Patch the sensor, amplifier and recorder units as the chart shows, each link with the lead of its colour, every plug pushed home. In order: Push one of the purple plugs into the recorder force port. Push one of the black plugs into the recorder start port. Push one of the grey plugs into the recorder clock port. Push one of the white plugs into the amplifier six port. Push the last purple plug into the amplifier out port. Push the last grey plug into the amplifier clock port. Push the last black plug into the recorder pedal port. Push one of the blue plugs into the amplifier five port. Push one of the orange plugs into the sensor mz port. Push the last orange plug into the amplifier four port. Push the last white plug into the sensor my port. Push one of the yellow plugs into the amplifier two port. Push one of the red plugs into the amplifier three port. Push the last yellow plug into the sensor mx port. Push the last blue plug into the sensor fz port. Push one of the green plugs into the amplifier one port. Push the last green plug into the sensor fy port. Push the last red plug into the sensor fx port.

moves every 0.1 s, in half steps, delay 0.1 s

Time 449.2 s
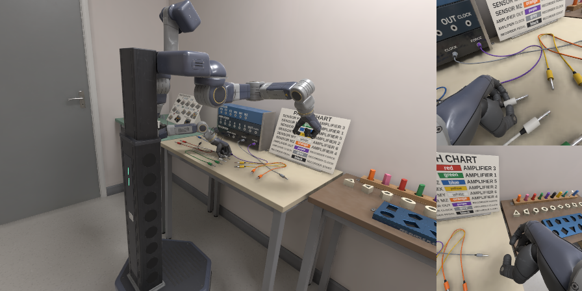C518 R593564492479590538598518511012t517528606i517566608m507544574r490540566l479539559e543521533 L517627577523591467417500444000t518463605i518441606m506456569r490460561l479461556e406595569

Li504518489m500500497l500500498
Lm500500497r500499497l500500498
hold
Lm500499498l500499498e500498510
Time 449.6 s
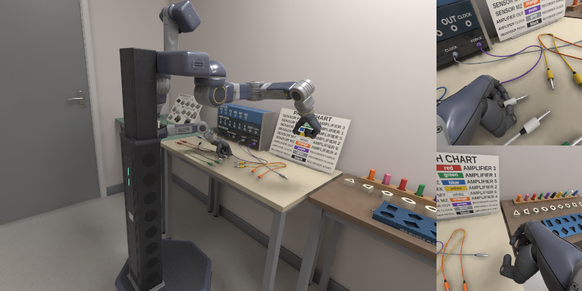C518 R593564492479590538598518511012t517528606i517566608m507544574r490540566l479539559e543521533 L517627577523591467417500444000t518463605i518441606m506456565r490460558l479460553e406595569

Lm500499498r499499498e496494522
L498500500e496494526
L498482500e502498514
L498460500r500498499l500499499
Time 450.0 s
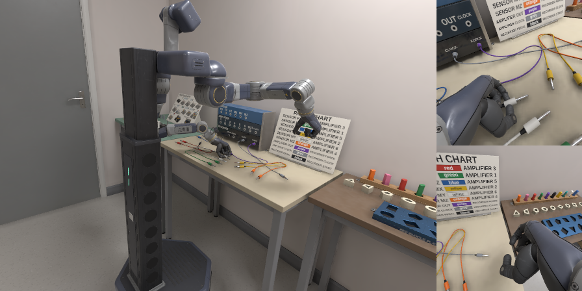C518 R593564492479590538598518511012t517528606i517566608m507544574r490540566l479539559e543521533 L517627577522592467417500444000t518463605i518441607m506455563r490459556l478459551e406594574

L500434498t501486491i503515491m500499499
L500416502500496500500t501490494i502511494m500499498r500499499
L500426512498484502500t500494497i501508496r500499499l500499499
L500452524498472504500t501492496i502510495l500499500
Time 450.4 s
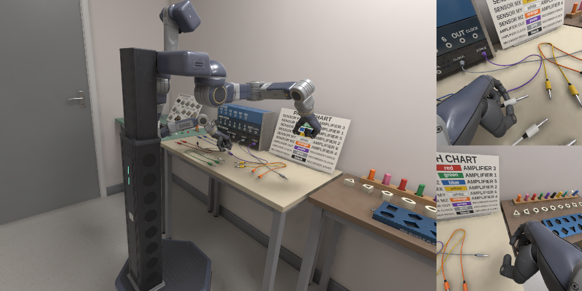C518 R593564492479590538598518511012t517528606i517566608m507544574r490540566l479539559e543521533 L517612578523591467419500441001t518464605i518441607m506454562r490457555l478458550e413596567

L504468530496466504500t501489494i502512494m500500501
L506476536496464504500t501491495i502510495
L506480534496464502500t501489494i502511494
L506482532496464502500t501492496i502508496
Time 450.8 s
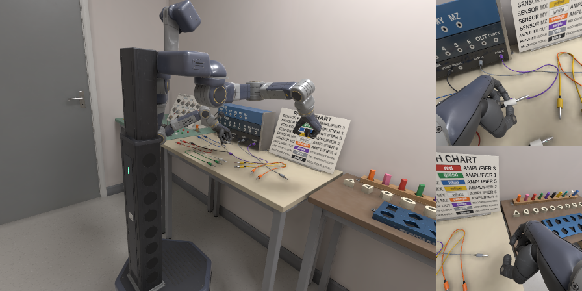C518 R593564492479590538598518511012t517528606i517566608m507544574r490540566l479539559e543521533 L519605585528591471437495423001t518464605i518441607m506454562r490456555l478458550e418595577

L506482532496464502500t501493496
L506482532496464502500r500500501
L506484532496466502500
L506484532496466502500
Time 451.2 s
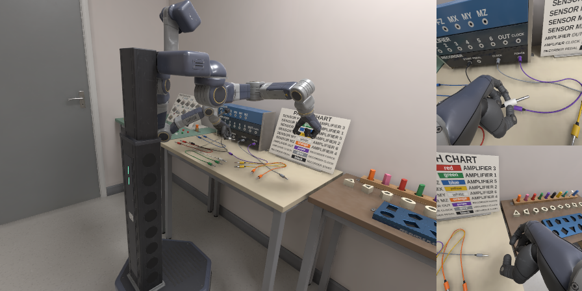C518 R593564492479590538598518511012t517528606i517566608m507544574r490540566l479539559e543521533 L521601593534591477461491408001t518464605i519441607m506454562r490456555l478458550e425592584

L506484532496464502500e536480538
L506484532494464502500
L506482532494464500500
L506484530494466500500
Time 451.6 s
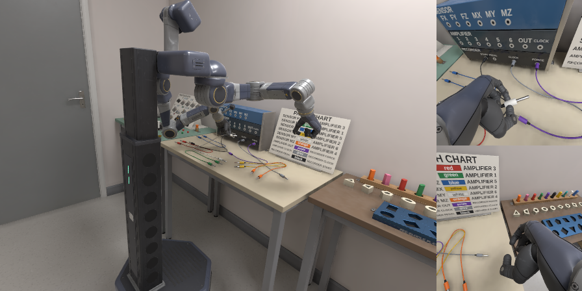C518 R593564492479590538598518511012t517528606i517566608m507544574r490540566l479539559e543521533 L523598600539591483488487402001t518464605i519441607m506454562r490456556l478457551e433588591

L506484530496466500500
L506484532496464500500
L506484532494464500500
L506482532494464500500
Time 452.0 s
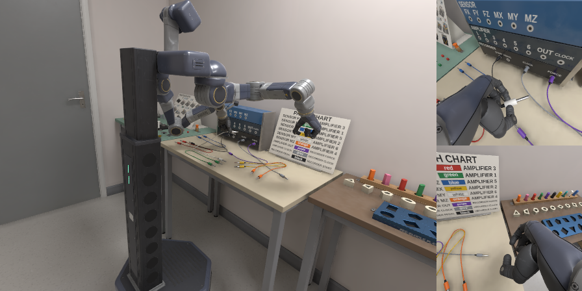C518 R593564492479590538598518511012t517528606i517566608m507544574r490540566l479539559e543521533 L525594608542590491515483403001t518464605i519441607m506454562r490456556l478457551e442584594

L506482530496464498500
L506484530496466498500e534478514
L506484532496466498500e532476514
L508486534496464496500e534476510
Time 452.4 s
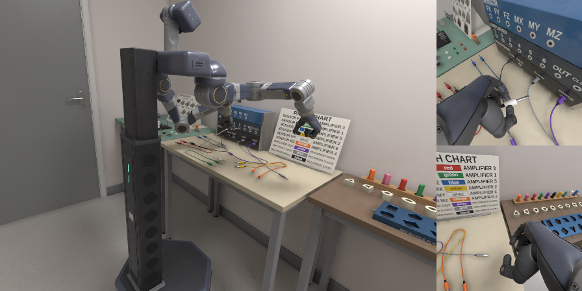C518 R593564492479590538598518511012t517528606i517566608m507544574r490540566l479539559e543521533 L527591614545589498537479410001t518464605i519441607m506454562r490456556l478457551e448581596

L512492536496464496500
L518500540496466498500
L530522546496476498500
L542546548498488498500t501492496i501508495l501501500
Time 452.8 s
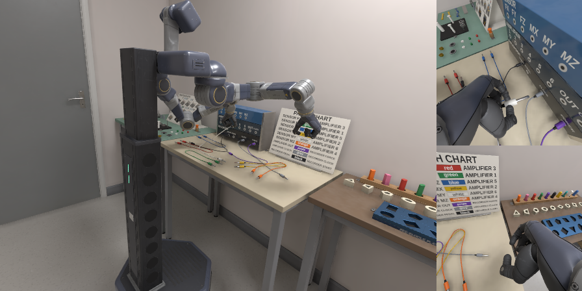C518 R593564492479590538598518511012t517528606i517566608m507544574r490540566l479539559e543521533 L531590624546589508562475425001t518464605i519441607m506454562r490456556l478457551e457575598

L542542542500494498500t501490495i501510494
L534522534t502487493i502512492
L520508520t502485492i502514492
Lt502483491i501516490
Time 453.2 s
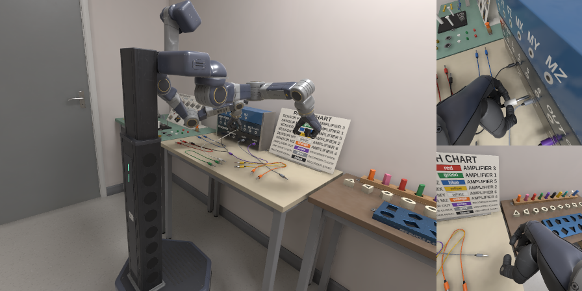C518 R593564492479590538598518511012t517528606i517566608m507544574r490540566l479539559e543521533 L540598633546588509565474428001t518464605i522441607m506454562r490457556l478458551e461571598

Lt503483490i499516490
Lt503488493i499512493m500500499r500500499l500499500
Lt503492496i500508496l500499499
Lt502493497i502507497
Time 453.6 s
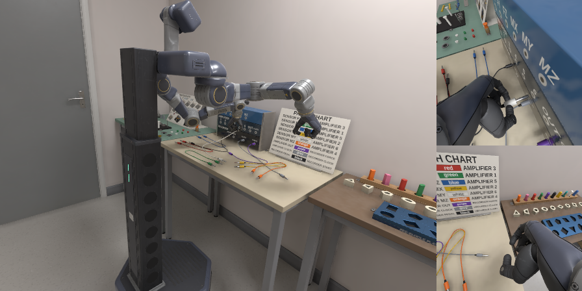C518 R593564492479590539598518511012t517528606i517566608m507544574r490540566l479539559e543521533 L540598633546588509564474428001t518464605i518442607m506454562r490457556l478458550e461571598

Li501507496
Lm500500501l500501501
hold
hold
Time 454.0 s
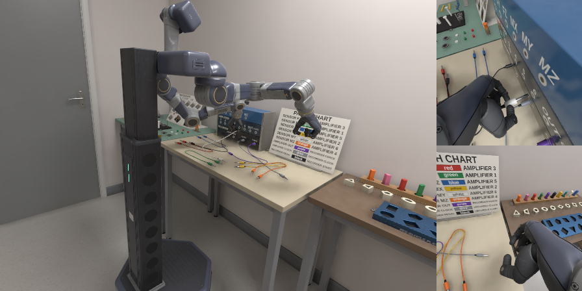C518 R593564492479590539598518511012t517528606i517566608m507544574r490540566l479539559e543521533 L540598633546588509564474428001t519464606i518441607m506454562r490457555l478458550e461571598

hold
L502500500
L506500498
L506500498
L504500502
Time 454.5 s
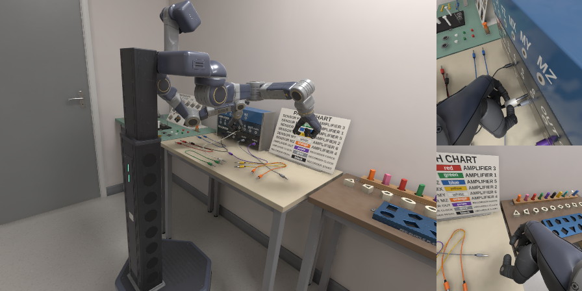C518 R593564492479590538598518511012t517528606i517566608m507544574r490540566l479539559e543521533 L541598633546588509564474428001t519464605i518441607m506454562r490457555l478458551e462571597

L504498504
L504498504498502502500
L504496506
L502494506496504504500
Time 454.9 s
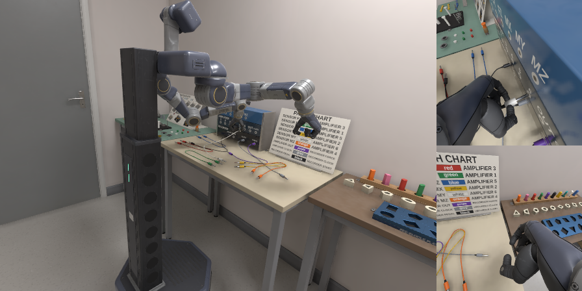C518 R593564492479590538598518511012t517528606i517566608m507544574r490540566l479539559e543521533 L543598634545589508564474428001t519464606i518441607m506454562r490457555l478458551e464569598

L502496506496504506500
L502496506498502504500
L502498506498502502500
L504498506
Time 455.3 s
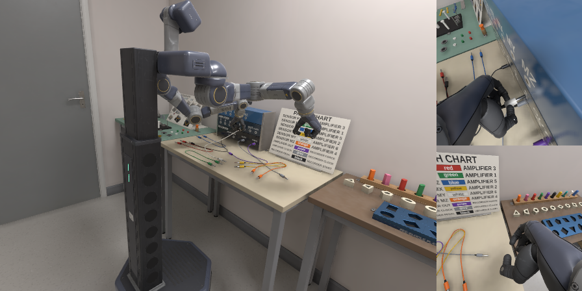C518 R593564492479590538598518511012t517528606i517566608m507544574r490540566l479539559e543521533 L544598636542590505563475427001t519464605i518441607m506454562r490457555l478458551e466566598

L504498506
L506498506t501492496i502508496r499500501
Lt501489494i502510494
L504498504t502487493i503512493
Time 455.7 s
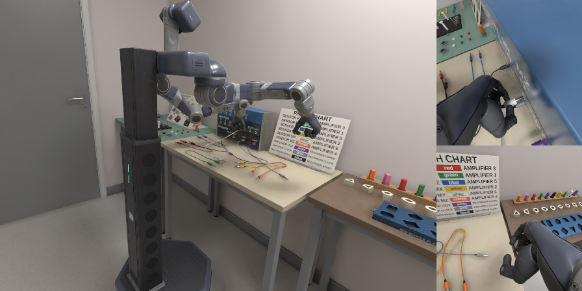C518 R593564492480590539598517511012t517528606i517566608m507544574r490540566l479539559e543521533 L545598637542590505563474427001t518464605i519441607m506454562r490457556l478458551e467565599

Lt502485492i503514491
L500498500t502484491i502516490
Lt501482490i500519487
Lt502484490i503516489
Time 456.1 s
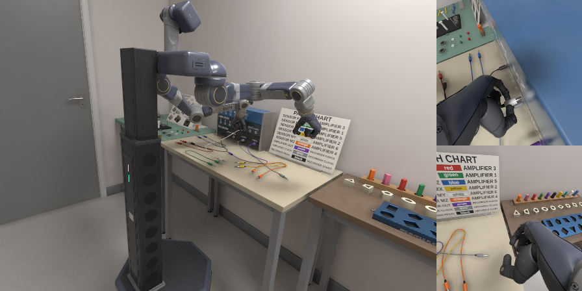C518 R593564492479590538598518511012t517528606i517566608m507544574r490540566l479539559e543521533 L546598637542590505563474427001t518463605i518441607m506454562r489457556l478458551e467565599

Lt502488494i503512493m500500499r500500499l501499499
L496496498t501493496i501509495r500499498
Lr500500499
L498496500t500491495i498512492
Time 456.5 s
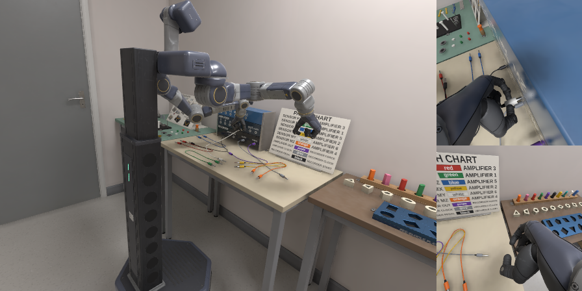C518 R593564492479590538598518511012t517528606i517566608m507544574r490540566l479539559e543521533 L545598637542590505563474427001t519464605i520441608m506454562r490456555l478458550e467565599

Li502510494
Lt501493497i502507496m500500501
Ll500501501
L500498500
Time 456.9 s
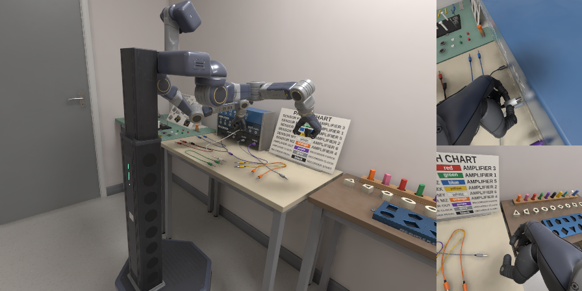C518 R593564492479590539598518511012t517528606i517566608m507544574r490540566l479539559e543521533 L545598637542590505563474427001t519464605i519441607m506454562r490457555l478458550e467565599

L504498502
L506498506
L508498508t501491496i501510494
L510498510t502489495i502512493
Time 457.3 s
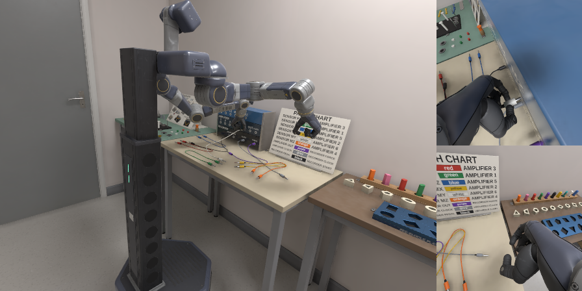C518 R593564492480590539598517511012t517528606i517566608m507544574r490540566l479539559e543521533 L546598638542591505563474427001t518464605i519441607m506454562r490457555l478458551e468564599

L512498512t503487494i502514492
L514496512t504485492i502516490
L518496514t504483491i500518487
L518496516t505483490
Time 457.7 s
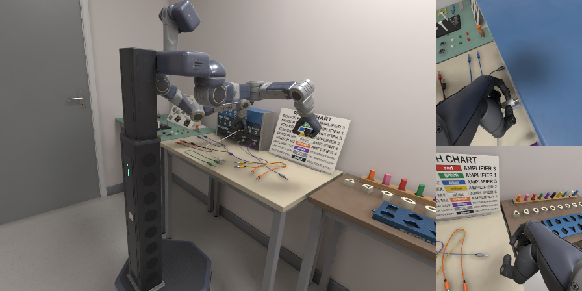C518 R593564492480590539598517511012t517528606i517566608m507544574r490540566l479539559e543521533 L547598639542591505564474427001t516463604i519441607m506454562r490457555l478458551e470562598

L518496516
L512496510
L506496506
hold
